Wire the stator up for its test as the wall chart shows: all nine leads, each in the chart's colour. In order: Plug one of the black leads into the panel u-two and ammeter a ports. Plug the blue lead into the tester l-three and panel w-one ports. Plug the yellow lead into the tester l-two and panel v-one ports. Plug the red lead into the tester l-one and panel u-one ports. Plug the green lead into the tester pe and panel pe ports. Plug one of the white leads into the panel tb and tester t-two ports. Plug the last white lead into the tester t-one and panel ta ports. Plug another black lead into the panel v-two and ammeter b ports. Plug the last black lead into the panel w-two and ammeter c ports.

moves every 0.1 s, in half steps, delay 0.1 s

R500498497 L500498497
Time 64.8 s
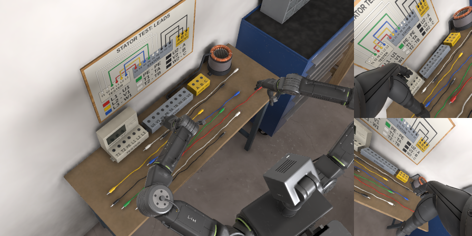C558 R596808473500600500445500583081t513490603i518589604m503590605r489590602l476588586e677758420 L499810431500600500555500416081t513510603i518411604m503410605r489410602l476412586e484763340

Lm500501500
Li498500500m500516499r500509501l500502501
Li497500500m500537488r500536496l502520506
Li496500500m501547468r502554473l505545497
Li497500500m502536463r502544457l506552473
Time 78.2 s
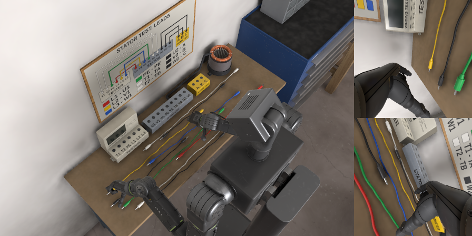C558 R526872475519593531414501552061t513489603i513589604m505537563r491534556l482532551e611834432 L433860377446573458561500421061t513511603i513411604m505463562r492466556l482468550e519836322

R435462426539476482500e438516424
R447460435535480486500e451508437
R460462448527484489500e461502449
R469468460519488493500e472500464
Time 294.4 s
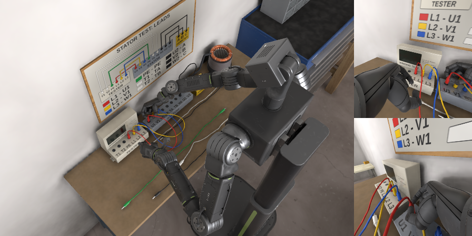C558 R466864477482569430403500525002t515528591i515547593m506538553r492534548l482533544e564806495 L469855440506570572600500492009t514476591i514446592m506463562r492466555l482468550e530824342

R503518498
R503520498
R503520498
R504520495
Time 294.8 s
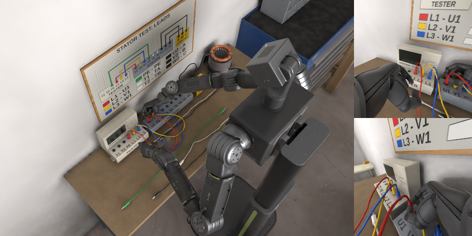C558 R466865478481569430403499525002t518528591i515547592m506538553r491535547l482534543e563806493 L470855440506570571600500492009t514476591i514446592m506463562r492466555l482468550e529824342

R504518495
hold
hold
hold
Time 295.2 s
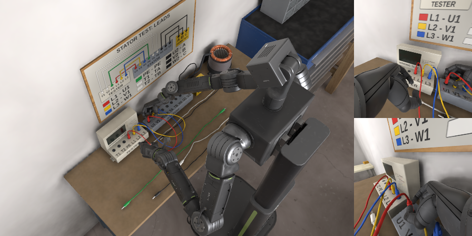C558 R466866478481569430403499525002t518528591i515547592m506538553r491535547l482534543e562806492 L470855440506570571600500492009t514476591i514446592m506463562r492466555l482468550e529824342

hold
R502502496t501525483i505478482r500501500l500501500
R502498499t500518489i504485489m500499503r500500501l500500502
R502496499t498505497i500499497m500498506r500499503l500499503
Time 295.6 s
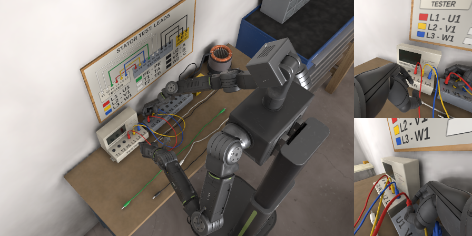C558 R466867478481569430403499525002t517528591i515546592m506538553r491535547l482535543e562806492 L470855440506570571600500492009t514476591i514446592m506463562r492466555l482468550e529824342

R503498498500500500500t497497500i499507500m500500507r500499505l500499504
Ri499508500m500500506r500499504l500499503
R503498500t498496500i499509500
Ri500503500m500500503r500500502l500500501
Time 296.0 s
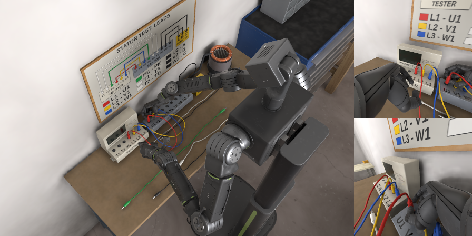C558 R466867478482570430403500525006t515526591i515551592m506537560r491534552l481534547e563806493 L469855439506570572600500492009t514476591i514446592m506463562r492466555l482468550e529824342

Rl501500501
R504496499t499499500r500500502l501500501
R503488498r500500502l501500501
R502480496t499500500l500500501e503488520
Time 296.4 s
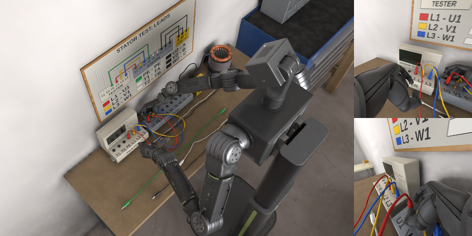C558 R466867478482569430403500525010t514524590i515555591m506537563r491534553l482533548e563806493 L469855439506570572600500492009t514476591i514446592m506463562r492466555l482468550e530824342

R503482498l500500501
R504490499499500498500t500501500
hold
Rt501502500l500500501
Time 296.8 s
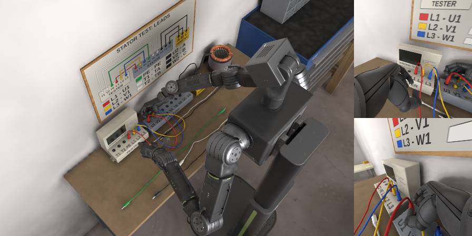C558 R466864478481569430403500525010t514523590i515555592m506537563r491534555l482533549e564805496 L469855440506570572600500492009t514476591i514446592m506463562r492466555l482468550e530824342

hold
hold
R503498498l501499500
R503498498501500502500
hold
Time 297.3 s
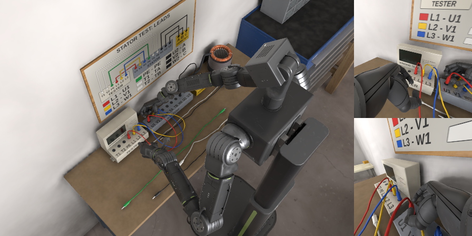C558 R466864478482569430403500525009t514525591i515555592m506537563r491534555l482533550e564805496 L469855440506570571600500492009t514476591i514446592m506463562r492466555l482468550e530824342

hold
hold
Rt500504500i500495500
hold
Ri500495500
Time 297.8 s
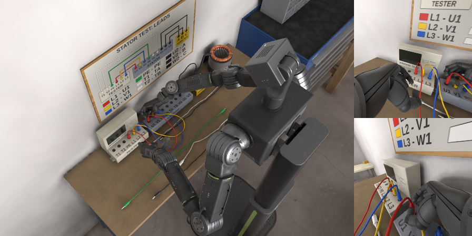C558 R466864477481570431403500525006t514526591i515552592m506537563r492534555l482532550e564805496 L469855440506570572600500492009t514476591i514446592m506463562r492466555l482468550e530824342

Rt500498500i500495500
Ri500495500
Rt501502498i501496498
Rt502515493i503488492m500500497r500500498l500501499
